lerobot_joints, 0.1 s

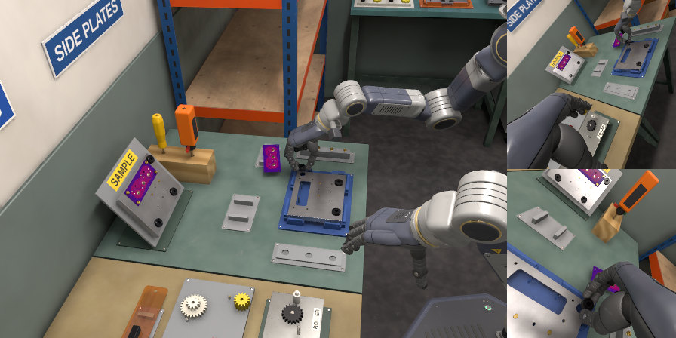R joints 54 34 -62 93 13 -75 29, 545 -289 52, 0 0 -100, 96 -27 0, 15, tips 15 31 125, 23 61 126, 6 62 125, -10 42 58, -22 41 52. L joints 33 51 -19 99 57 -115 -28, 481 220 252, 0 0 -100, -62 78 0, 96, tips 15 12 123, 21 -106 124, 4 -106 125, -13 -107 122, -28 -104 102. Torso joints 587. Base. Camera 702 708 864, -2 -78 -63, -100 7 -6
{"right_j1.pos": 54.4, "right_j2.pos": 33.9, "right_j3.pos": -62.4, "right_j4.pos": 93.1, "right_j5.pos": 13.4, "right_j6.pos": -74.9, "right_j7.pos": 29.3, "right_grip.pos": 16, "right_thumb_x.pos": 15.0, "right_thumb_y.pos": 31.5, "right_thumb_z.pos": 124.9, "right_index_x.pos": 23.4, "right_index_y.pos": 61.4, "right_index_z.pos": 125.9, "right_middle_x.pos": 6.2, "right_middle_y.pos": 62.3, "right_middle_z.pos": 125.3, "right_ring_x.pos": -10.3, "right_ring_y.pos": 41.5, "right_ring_z.pos": 57.6, "right_little_x.pos": -21.7, "right_little_y.pos": 41.5, "right_little_z.pos": 52.0, "left_j1.pos": 32.6, "left_j2.pos": 51.0, "left_j3.pos": -19.3, "left_j4.pos": 99.0, "left_j5.pos": 57.2, "left_j6.pos": -115.4, "left_j7.pos": -28.5, "left_grip.pos": 100, "left_thumb_x.pos": 15.0, "left_thumb_y.pos": 12.0, "left_thumb_z.pos": 123.1, "left_index_x.pos": 21.1, "left_index_y.pos": -105.7, "left_index_z.pos": 124.2, "left_middle_x.pos": 4.0, "left_middle_y.pos": -106.2, "left_middle_z.pos": 125.3, "left_ring_x.pos": -12.5, "left_ring_y.pos": -106.9, "left_ring_z.pos": 121.5, "left_little_x.pos": -28.1, "left_little_y.pos": -104.4, "left_little_z.pos": 102.2, "t1.pos": 586.5, "forward.pos": 0.0, "left.pos": 0.0, "turn_left.pos": 0.0}

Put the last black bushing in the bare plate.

{"right_j1.pos": 54.6, "right_j2.pos": 33.3, "right_j3.pos": -62.6, "right_j4.pos": 92.9, "right_j5.pos": 12.9, "right_j6.pos": -74.4, "right_j7.pos": 29.2, "right_grip.pos": 0, "right_thumb_x.pos": 15.9, "right_thumb_y.pos": 39.6, "right_thumb_z.pos": 122.6, "right_index_x.pos": 22.8, "right_index_y.pos": 57.4, "right_index_z.pos": 124.6, "right_middle_x.pos": 6.0, "right_middle_y.pos": 59.0, "right_middle_z.pos": 124.2, "right_ring_x.pos": -10.5, "right_ring_y.pos": 41.7, "right_ring_z.pos": 57.5, "right_little_x.pos": -21.1, "right_little_y.pos": 41.0, "right_little_z.pos": 52.2, "left_j1.pos": 32.6, "left_j2.pos": 51.0, "left_j3.pos": -19.3, "left_j4.pos": 99.0, "left_j5.pos": 57.2, "left_j6.pos": -115.4, "left_j7.pos": -28.5, "left_grip.pos": 100, "left_thumb_x.pos": 15.0, "left_thumb_y.pos": 12.0, "left_thumb_z.pos": 123.1, "left_index_x.pos": 21.1, "left_index_y.pos": -105.7, "left_index_z.pos": 124.2, "left_middle_x.pos": 4.0, "left_middle_y.pos": -106.2, "left_middle_z.pos": 125.3, "left_ring_x.pos": -12.6, "left_ring_y.pos": -106.9, "left_ring_z.pos": 121.5, "left_little_x.pos": -28.2, "left_little_y.pos": -104.4, "left_little_z.pos": 102.2, "t1.pos": 586.5, "forward.pos": 0.1, "left.pos": 0.1, "turn_left.pos": 0.0}
